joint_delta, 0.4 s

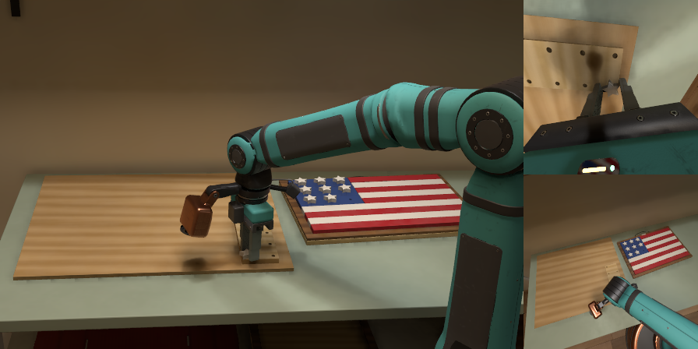R joints -53 -3 121 0 62 -72, 370 415 36, 0 0 -100, -81 -58 0, 31. Camera -910 201 823, 89 14 -43, 17 -98 5

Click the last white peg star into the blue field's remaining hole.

R500497495500509501496
